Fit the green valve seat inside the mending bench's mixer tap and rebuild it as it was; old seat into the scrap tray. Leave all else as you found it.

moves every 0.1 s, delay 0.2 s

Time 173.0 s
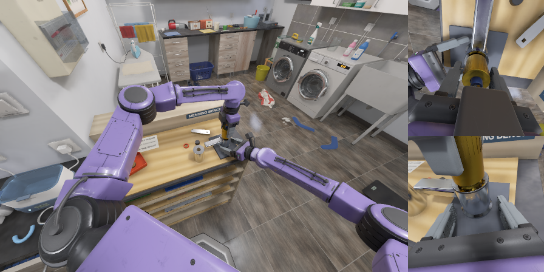C548 R533645363437539567573500569078e607594260 L531624365500600500449500586054e456558330 E526548

L500501503500423500500
L500502504500422500500
L501502503500423501500e509482492
L501502504500422501500
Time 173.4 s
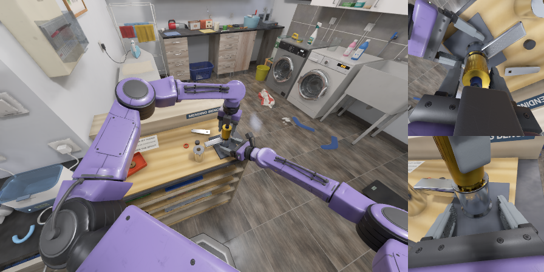C548 R533645363437539567573500569078e607593260 L531624365500600500402500522054e458552328 E526548

L501502503500423501500
L500502504500422500500
L500502503500423500500e512482489
L500501503500423500500
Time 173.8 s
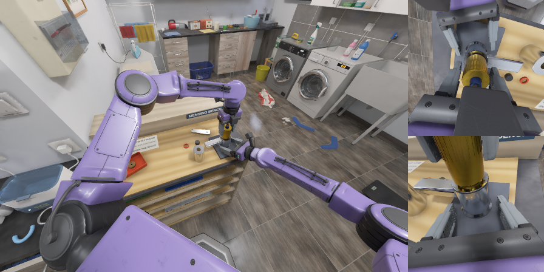C548 R533645363437539567573500569078e607594260 L531624365500600500418500442054e462546325 E526548

L501501503500423500500
L501502503500423500500
L501502503500422501500e517486486
L500502504500422501500
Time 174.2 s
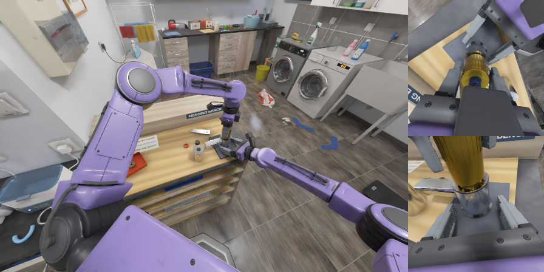C548 R533645363437539567573500569078e607593260 L531624365500600500488500401054e466540321 E526548

L500502504500422500500
L500502504500423500500
L501502503500423500500
L501501503500423500500
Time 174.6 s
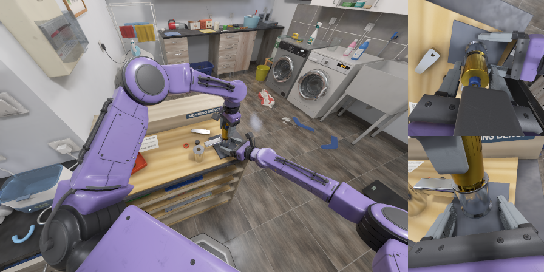C548 R533645363437539567573500569078e607593260 L531624365500600500573500432054e472536317 E526548

L501501503500423500500
L501501504500423500500
L501502503500423500500e519496485
L501502503500423500500
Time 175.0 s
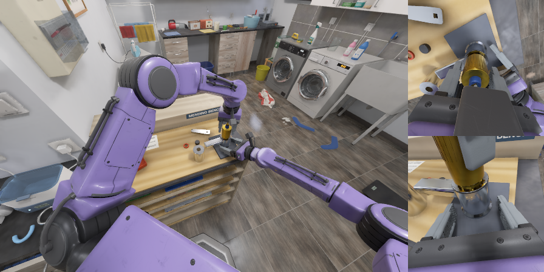C548 R533645363437539567573500569078e607593260 L531623365500600500600500508054e479533311 E526548

L501502503500423500500
L500502504500423500500
L500502504500424500500
L501502503500429500500
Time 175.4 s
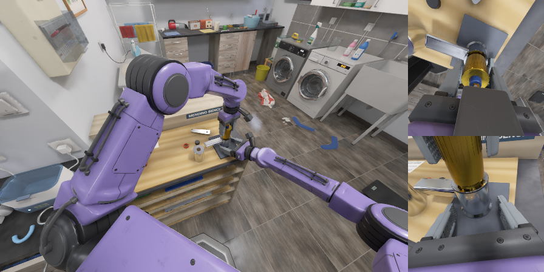C548 R533645363437539567573500569078e607593260 L531623365500600500561500579054e485532306 E526548

L501502503500449500500
L501502503500470500500
hold
hold
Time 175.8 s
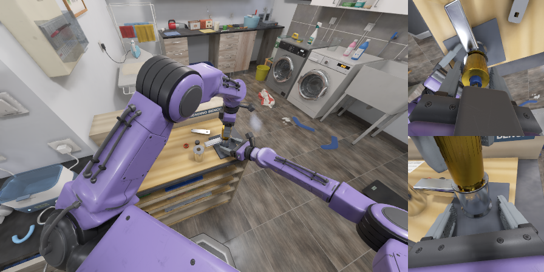C548 R533645363437539567573500569078e607593260 L531623365500600500503500600054e490533303 E526548

hold
hold
L501502503499524500485
L501503503499547500500
